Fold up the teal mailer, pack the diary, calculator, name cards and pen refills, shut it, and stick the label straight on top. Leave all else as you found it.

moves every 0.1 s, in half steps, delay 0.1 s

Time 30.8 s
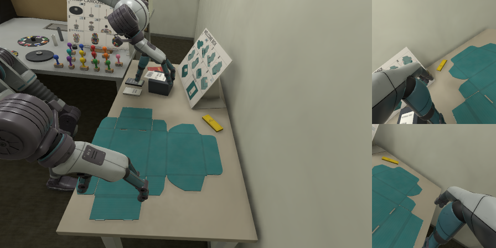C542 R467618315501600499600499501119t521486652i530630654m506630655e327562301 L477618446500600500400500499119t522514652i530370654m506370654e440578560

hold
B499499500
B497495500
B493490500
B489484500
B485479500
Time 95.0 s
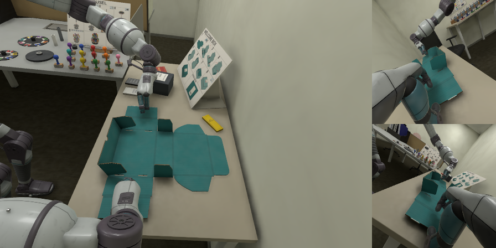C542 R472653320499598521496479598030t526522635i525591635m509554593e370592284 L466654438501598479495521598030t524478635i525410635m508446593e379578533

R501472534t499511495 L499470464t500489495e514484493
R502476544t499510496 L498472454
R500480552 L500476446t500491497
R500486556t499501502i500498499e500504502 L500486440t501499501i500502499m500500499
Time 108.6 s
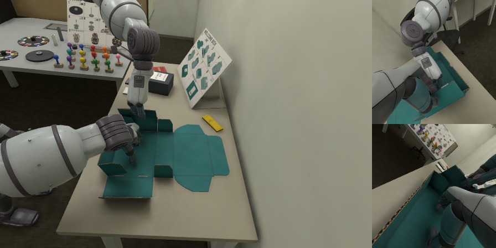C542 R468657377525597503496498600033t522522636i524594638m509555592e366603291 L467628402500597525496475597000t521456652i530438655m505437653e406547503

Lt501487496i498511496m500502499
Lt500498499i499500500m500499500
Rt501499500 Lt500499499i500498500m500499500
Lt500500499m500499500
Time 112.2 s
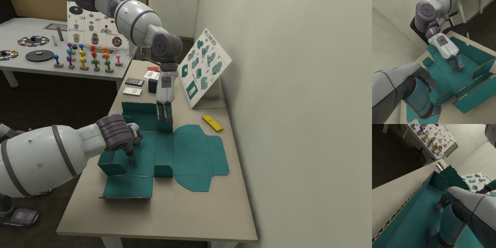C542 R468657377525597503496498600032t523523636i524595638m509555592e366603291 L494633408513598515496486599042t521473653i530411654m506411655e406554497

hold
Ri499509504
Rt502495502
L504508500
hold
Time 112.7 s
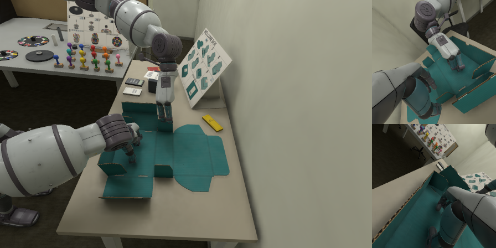C542 R468657377525597503496498600032t523523636i524595638m509555592e366603291 L494633408514598515496486599042t521473653i530411654m506411655e406554497

hold
hold
R500522500i499510504 L508520500500498508500t500499500m500501500
R500510500t501495501i499509503 L510536500499498516500t500495499i500502499m500502499
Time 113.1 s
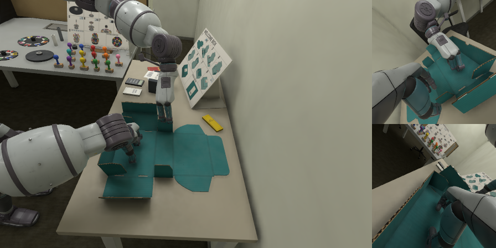C542 R468657378525597503496498600032t524523637i524594638m509555592e366603291 L494633408514598515496486599042t521473653i530411654m506411655e406554497

R502500500 L510546500499498520500t500498500i500501500m500502500
R502492498t500501497i500503499 L510542500499498520500t500496500i500503500m500504500
R500490488t499508496i501494496 L508540502501496520500
R497494476t500510497i502489495 L504538502501496518500t500496500i500504500m500504500
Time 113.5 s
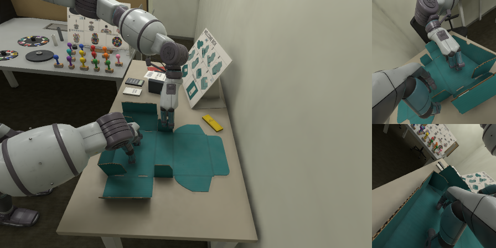C542 R468656377524597502496499600039t525519637i523601640m509555592e366602291 L495640408501599513496487599037t521470653i530413654m506414655e408559489

R497500468t500510498i502488497e491488480 L502524498500498510500t500497500i500504500m500505500
R497504470t500508499i501490499 L500512498t500497500m500505500
R499510480i501494499 Lt500497500i500504500m500505500
R498518492t500498501i500499499 Lt500497500i500504500m500505500
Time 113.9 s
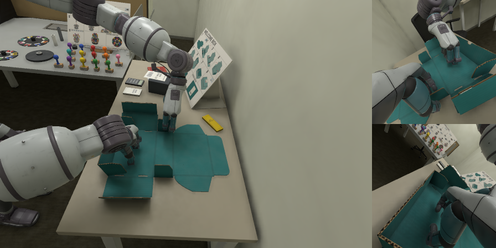C542 R468655372525597501496500600019t524531633i525586635m509555592e365600287 L495645408492599513496487599027t522466653i530417654m506420655e408563481

R498522498t500498499i501494498m500499499 Lt500496500m500505500
R500524500t500497500i500499501m500500501 Lt500496500i500504500m500505500
R500524500t500502500i500499501 Lt500496500i500504500m500505500
R500528498t500502500i500500501m500500501 Lt500496500i500504500m500505500
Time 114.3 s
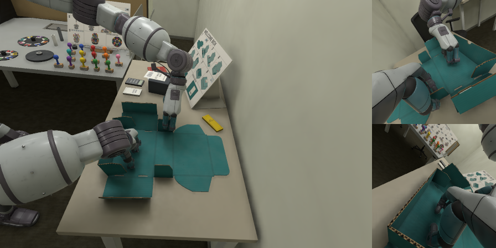C542 R468658371524597501496500600017t524530633i526580633m509554592e364601288 L495645409493599513496486599018t522462653i530422654m506426655e408563481

Rt500505499i500497500m500500497 Lt499496500i500504500m500506500
R498528498t501507498i501494499m500499496 Lt499496500i500504500m500506500
Rt501506499m500499496 Lt500496500i500504500m500505499
Ri500496501m500500496 Lt500496500i500504500
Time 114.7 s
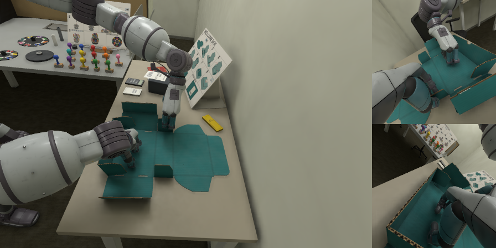C542 R468659371524597502496499600010t524536631i527578631m509554590e364602288 L495646409493599513496486599006t521457653i530428654m506433655e408563481

Rt501501501i500499502m500500496 Lt500501500i500504500m500501500
Rt500499502i499500503m500500496 Lt500501500i500504500
R498524494t500497502i499501503m500500496 L502502498i500505500
Ri499502503m500500496 L500498496t501494499i500502500m500502499
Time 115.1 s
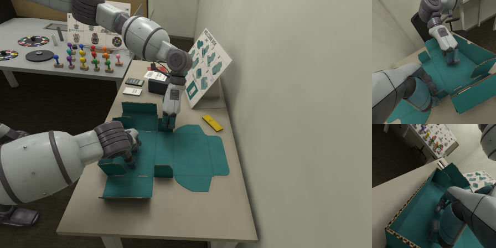C542 R468659371524597502496499600007t524539631i527578632m509554585e364602288 L495645409493599513496486599004t521457654i530432655m506434655e408563481

Rt500496502m500501498 Lt502484495i499507497m501505497
Ri499503503m500500501 Lt503475491i499512494m501509496
Rt500496502m500500504 Lt503474490i499514493m501510495
Rm500500505 Li500515493m500511494
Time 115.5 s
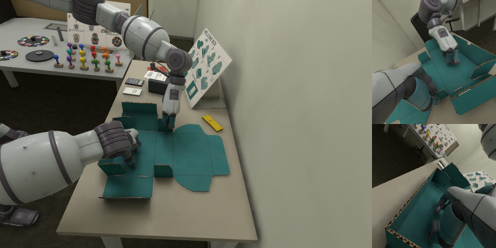C542 R468659371524597502496499600008t524538631i527579632m509555582e364602288 L495645408493599513496486599000t522453653i529435654m506434655e408563481

Rt500496502m500500504
Rm500500503 L496498500502500496500m501511495
Rm500500502 L482490501502502488500i498514494e494482558
Rt500497502 L468484501501502480500
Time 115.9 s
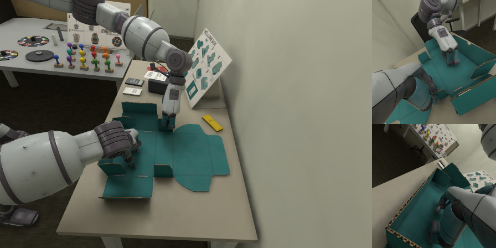C542 R468659371524597502496499600009t524538631i527579632m509554588e364602288 L494645408494599513496486599000t522453653i531435653m505435654e408563482

L460484502499502478500
Rt500498502i499502503m500500499 L458486498499504478500
Rm500500498 L458490498499504478500
L458494496499504478500
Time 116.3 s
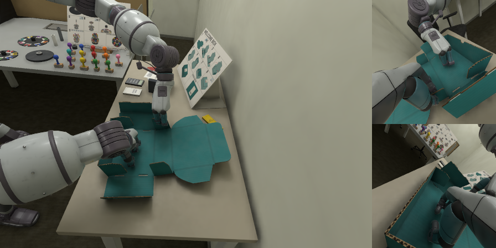C542 R468659371524597502496499600009t524538631i527579631m509554589e364602288 L488643409509598515496486599000t521453653i529434654m506436654e405559499

Rt500497502m500500498 L456500496499502478500e484480555
L456506496501504478500e486480547
Rt500496502m500500501 L456514496501504480500e486488541
Ri499504504m500500502 L458524496499504480500t502476490i501516492m500506496e485502535
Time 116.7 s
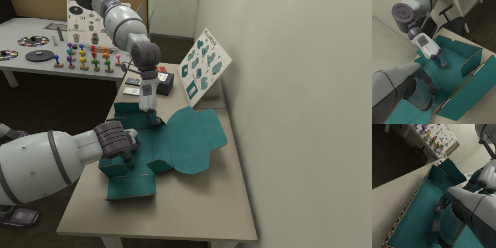C542 R468659371524597502496499600008t524538631i527578631m509554586e364602288 L480642408526595515495486599000t522453653i528434654m506437654e401555510

Rm500500503 L460534498499504482500
L460544498500504488500t503475490i500515493m501506497
L466552499
L478548501500502500500
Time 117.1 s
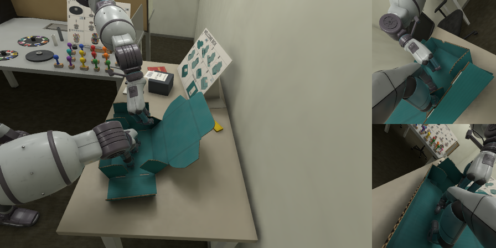C542 R468659371524597502496499600009t524537631i527578631m509554589e364602288 L473644407540590514495486599000t522453653i530434653m506439652e398555517

Ri499503503
Rt500498502m500500499
hold
hold
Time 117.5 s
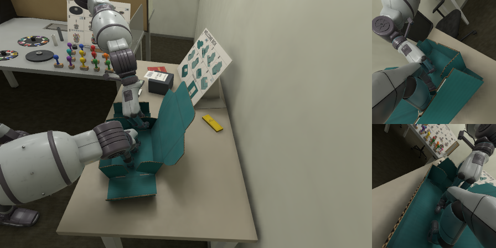C542 R468659371524597502496499600009t524537631i527578632m509554589e364602288 L470648407541590514496487599000t523453653i529434653m507438653e397558518

R502532498m500500499
R502538498 L502518502502498502500
R502540496 L498522502502490498500
L492526502502484494500
L490528502502484492500
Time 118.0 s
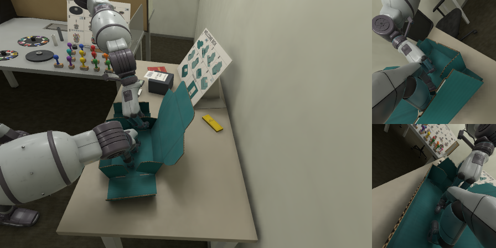C542 R468659371525597502496499600009t524537630i527578631m509554588e364602288 L470648407541590515493486599000t523453653i529434653m507438653e397558518

L492528502502488492500e490524506
L490530504502494492500t502475490m500508496e490522506
L490530504502498492500
L492530506502500494500
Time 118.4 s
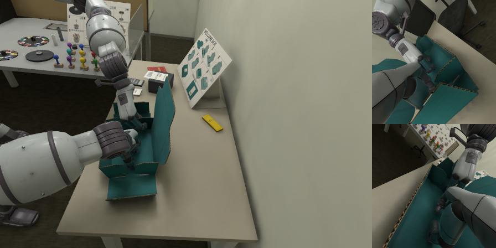C542 R468659371524597502496499600009t524537630i527578631m509554588e364602288 L467650407546586520484486598000t522453653i529435653m507437653e395563519

L494528506502500496500
Rm500500499 L498524504502500498500
hold
hold
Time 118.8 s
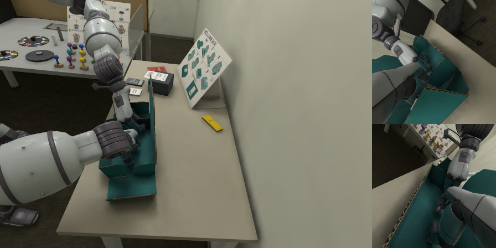C542 R468659371524597502496499600009t524537630i527578631m509554588e364602288 L466652408551583520484486598000t521453653i529435653m506436653e393566520

R498512496498494500500
R494484494498486500500
R492458496498482500500 Li500513495
R492434496500482500500t500499501i500502502m500500506
